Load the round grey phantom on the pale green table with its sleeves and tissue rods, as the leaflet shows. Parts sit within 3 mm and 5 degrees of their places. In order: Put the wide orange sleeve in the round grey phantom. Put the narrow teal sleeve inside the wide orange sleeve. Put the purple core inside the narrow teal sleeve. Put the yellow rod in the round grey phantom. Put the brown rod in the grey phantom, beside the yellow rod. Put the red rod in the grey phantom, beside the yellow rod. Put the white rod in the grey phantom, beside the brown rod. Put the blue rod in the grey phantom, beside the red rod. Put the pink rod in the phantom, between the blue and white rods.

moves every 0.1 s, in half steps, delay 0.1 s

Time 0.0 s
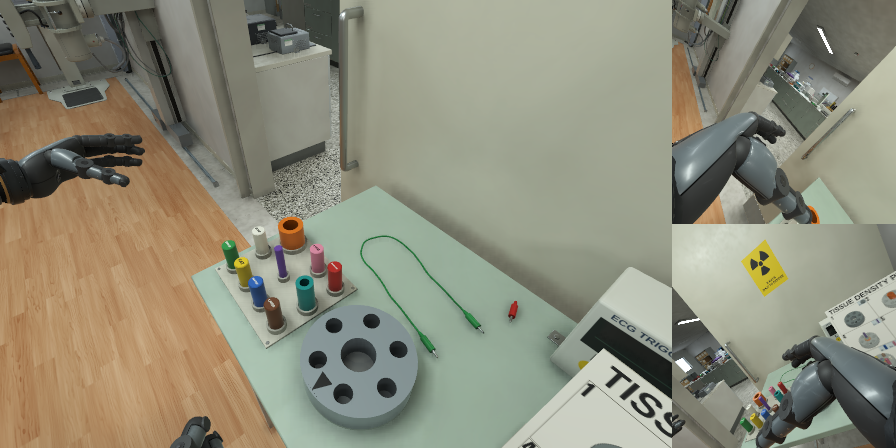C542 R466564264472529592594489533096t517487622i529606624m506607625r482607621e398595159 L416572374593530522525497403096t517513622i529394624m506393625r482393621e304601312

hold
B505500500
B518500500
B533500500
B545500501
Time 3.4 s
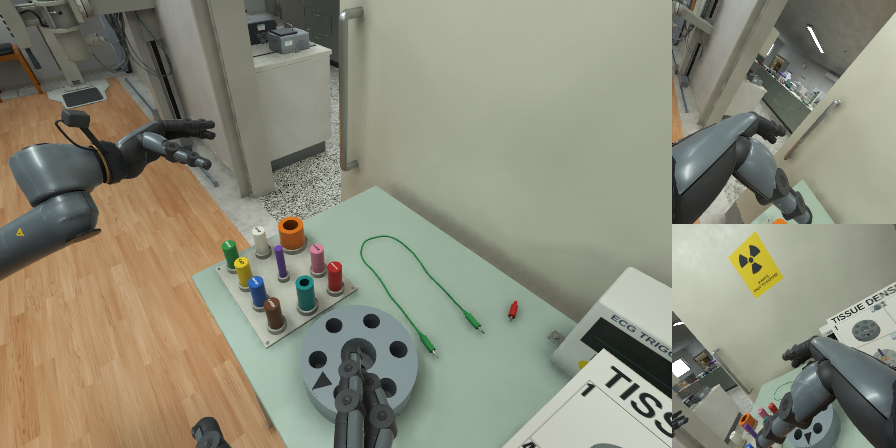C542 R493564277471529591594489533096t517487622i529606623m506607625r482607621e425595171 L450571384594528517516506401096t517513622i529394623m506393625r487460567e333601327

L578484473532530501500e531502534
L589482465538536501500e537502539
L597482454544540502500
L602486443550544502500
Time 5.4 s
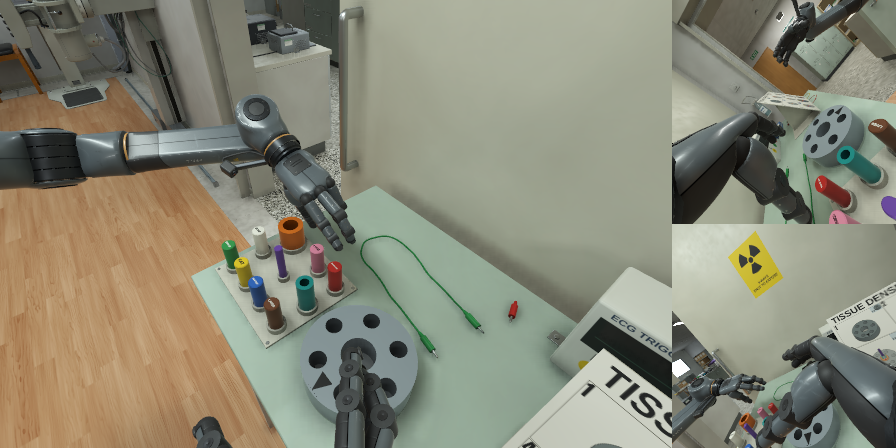C542 R493564277471529591594489533096t517487622i529606623m506607625r482607621e425594171 L495598361534592482456532584096t517513622i529394623m506393625r487460567e388565374

L452496574523520532500e527448512
L453490566518516529500e523458508
L457484558514512525500
L464484545510508521500
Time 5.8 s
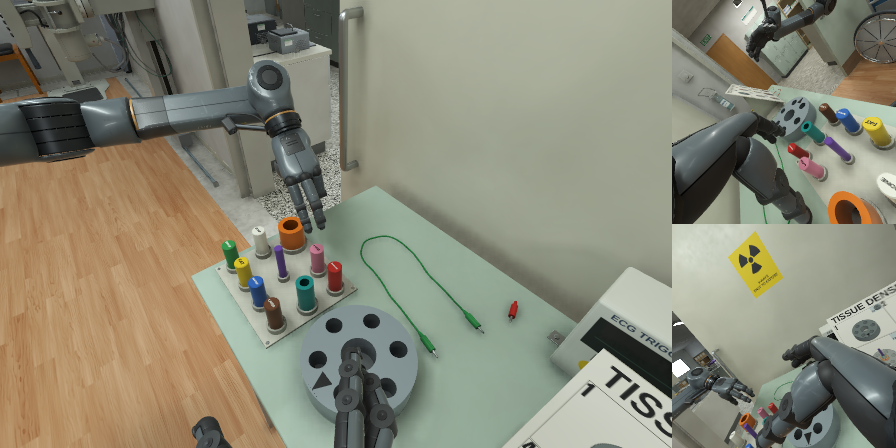C542 R493564277471529591594489533096t517487622i529606623m506607625r482607621e425595171 L484598377511599495464509593096t517513622i529394623m506393625r487460567e393555376

L471484535507506515500
L478488524505504512500
L489494513
L496498504502502502500
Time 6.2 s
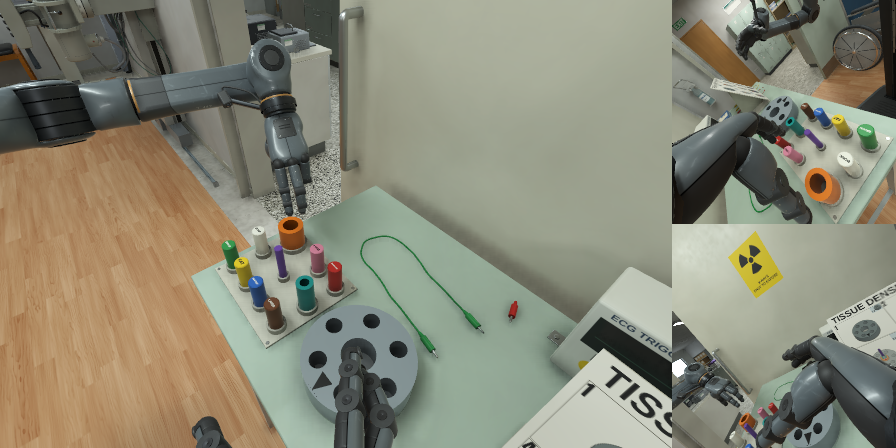C542 R493564277471529591594489533096t517487622i529606623m506607625r482607621e425595171 L478595384501600499467501595096t517513622i529394623m506393625r487460567e394551377

hold
hold
L500508500t500497501i500503501m500503500
L500520500t500491502i499508501m500509500
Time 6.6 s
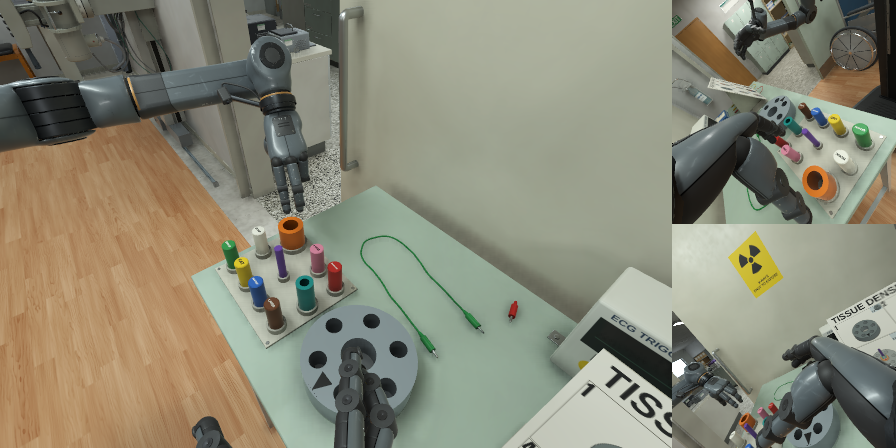C542 R493564277471529591594489533096t517487622i529606623m506607625r482607621e425595171 L477595385500600500468500595096t517512622i529395624m506394625r487460567e395551377

L498530500500500502500t500488502i499511501m500512500
L498534502t500493501i499511500m500512500
L498538502t500496500i500504500m500505500
L498538502t500498500i500503500m500503500
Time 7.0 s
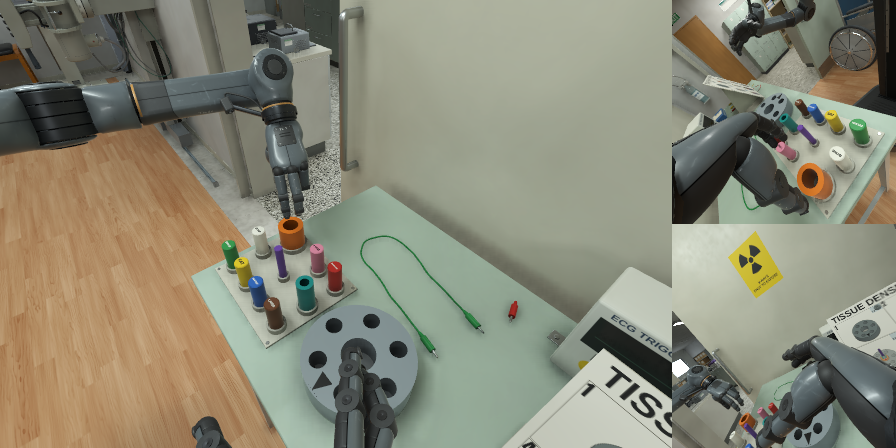C542 R493564277471529591594489533096t517487622i529606623m506607625r482607621e425595171 L477601385499600500468500595078t517502624i528408625m506407625r487460567e395554376

L496538502t500497500m500502500
L498538502500500502500t500497500
L498536502t500494500i500503500m500504500r500500499
L500530502t500500499i500501500m500501500r500500499
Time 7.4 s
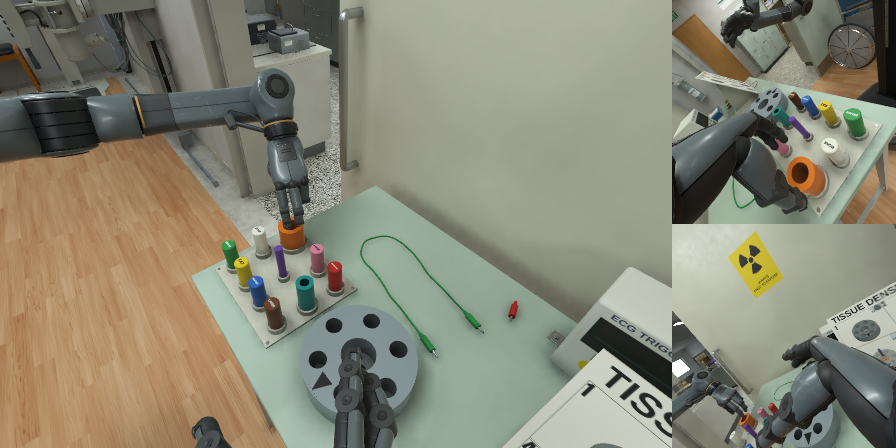C542 R493564277471529591594489533096t517487622i529606623m506607625r482607621e425595171 L477610385499600500468499595073t517498624i528409625m506409625r487460567e396557375

L500522500t500497500i500502500m500502500
L500512500t500501500i500499500m500498500r500500501
L500504500502500500500
hold
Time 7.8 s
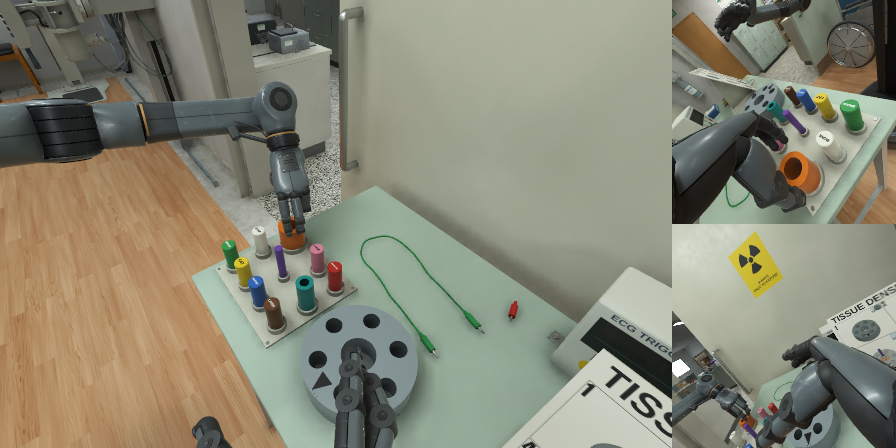C542 R493564277471529591594489533096t517487622i529606623m506607625r482607621e425595171 L477614386499600500468499595070t517496624i527410625m506410625r487460567e396558374

Li500499500
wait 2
L498508500t500496500i500504500m500505500
L498518500500498500500
L500524498i500504500m500505500
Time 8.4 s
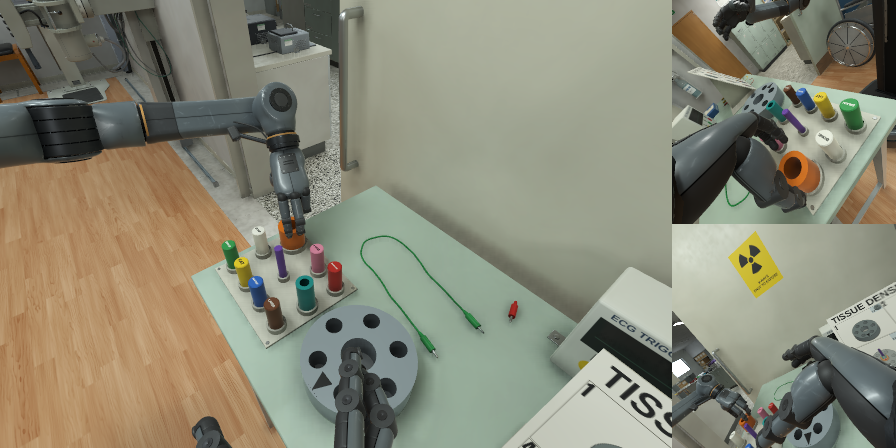C542 R493564277471529591594489533096t517487622i529606623m506607625r482607621e425595171 L476615386499600501468499595067t517495624i527411625m506412625r487460567e396558374

L500524498t500496500i500504500m500505500
L500518500i500504500m500505500
L500510500500498498500t500497500i500505500m500505500
L500504500t500496500i500505500m500505500
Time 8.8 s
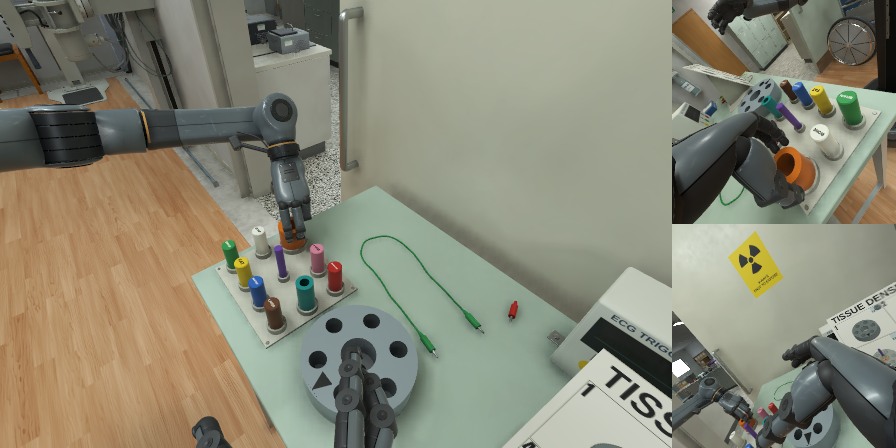C542 R493564277471529591594489533096t517487622i529606623m506607625r482607621e425595171 L477619385499600501467499594057t517491624i527416625m506418625r487460567e396560373

Li500505500m500505500
Lt499496500i500505500m500505500
Lt499496500i500505500m500501500
Lt500501500i500505500m500499500
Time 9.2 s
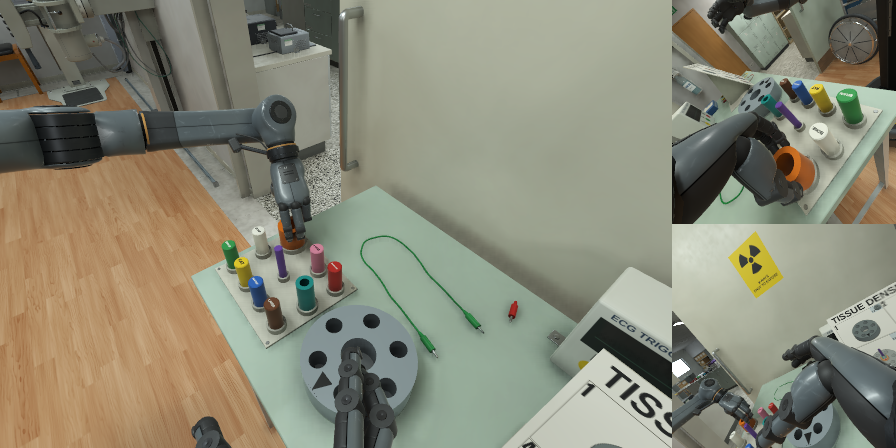C542 R493564277471529591594489533096t517487622i529606623m506607625r482607621e425595171 L476620385499600501467499594049t517488624i526423625m506422625r487460567e396560373

Lt501493499i500503499m500504499r500500499
Lt502478496i499510498m500512497r500500497
Lt503465492i499516497m500517495
L500496500t503463490i499518496m500518494r500500497
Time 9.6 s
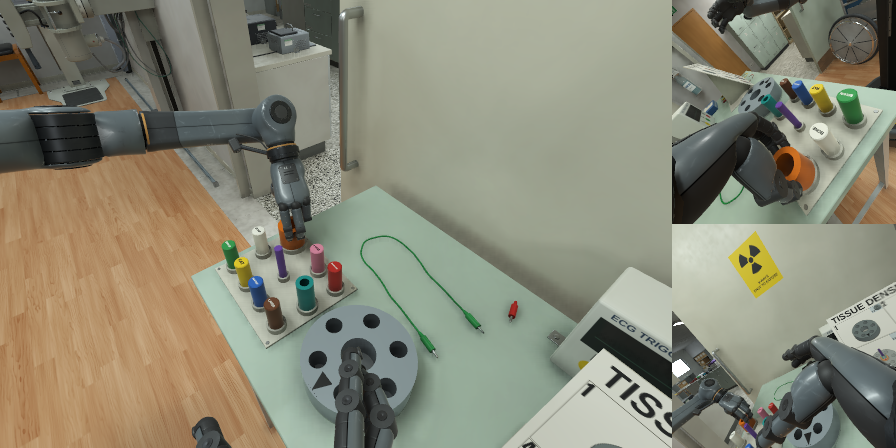C542 R493564277471529591594489533096t517487622i529606623m506607625r482607621e425595171 L476620385499600501467499594046t517486623i526424624m506423625r487460565e396560373

L500482498t503462489i498520496m500521494r500500497
L500462498r500500497
L501436494r500500497
L507416483r500500497
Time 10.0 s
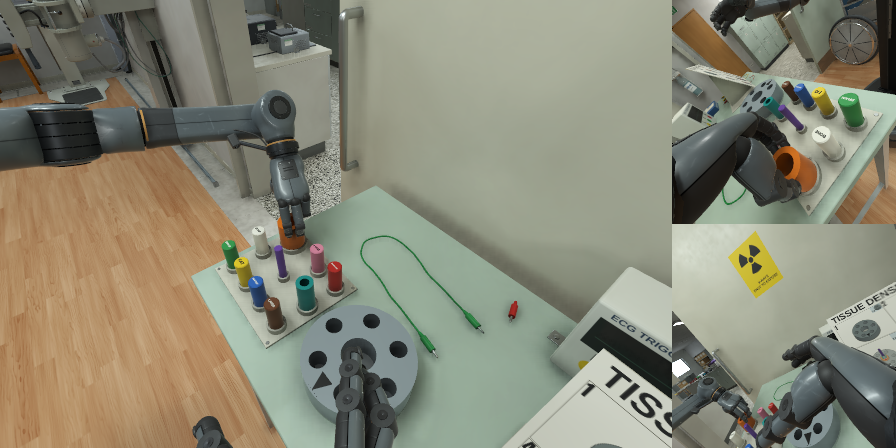C542 R493564277471529591594489533096t517487622i529606623m506607625r482607621e425595171 L477615385499600501466499594045t516485624i526424625m506423625r487460561e395557375

L519416458
L529432435r500499497e510492499
L539458416e519504490
L544482406500502500500e525506486
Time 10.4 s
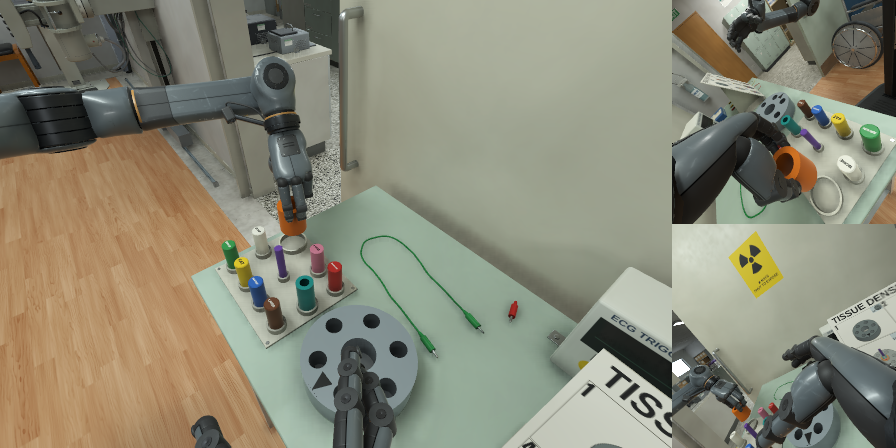C542 R493564277471529591594489533096t517487622i529606623m506607625r482607621e425595171 L482598372499600501467499594045t516485624i526424625m506423625r487459557e396555375

L544496402r500499499
L544500402
L546500402
L544500402
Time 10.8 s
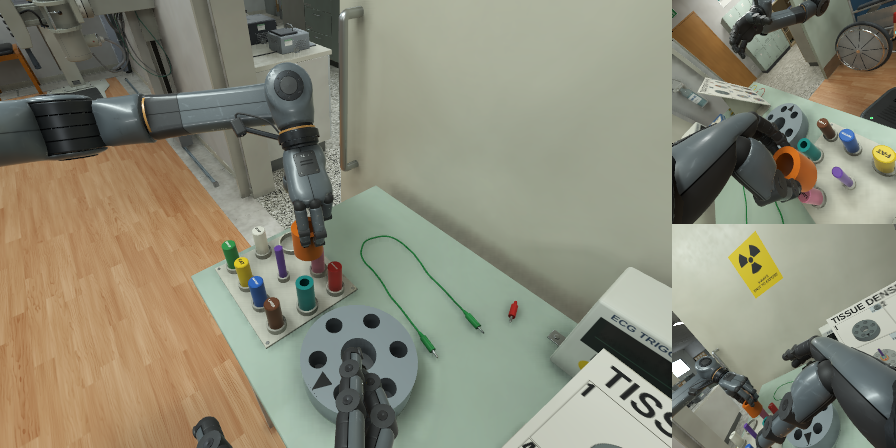C542 R493564277471529591594489533096t517487622i529606623m506607625r482607621e425595171 L491598354499600501467498595045t516485624i526424625m506423625r486458557e403556371

L544500400
L544502402500500500500
L546500402
L544502404
